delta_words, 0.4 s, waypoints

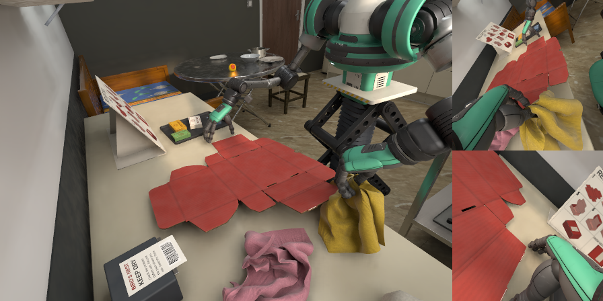R -64 484 875, -3 100 -1, -85 -3 -53, 96, tips 16 -12 122, 21 106 124, 4 107 125, -13 107 122, -28 104 102. L 254 370 387, 0 100 0, 77 1 -64, 0, tips 22 -53 123, 21 -69 126, 4 -47 125, -12 -52 122, -28 -55 109. Base. Camera 1298, -4 54 84, 100 8 0

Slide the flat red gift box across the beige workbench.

R left 1 tipaway 0t499500500i500500500m500500500r500500500 L right 0 ccw 1t496484492i500513496m501505497r500500500l500499500 B500500500
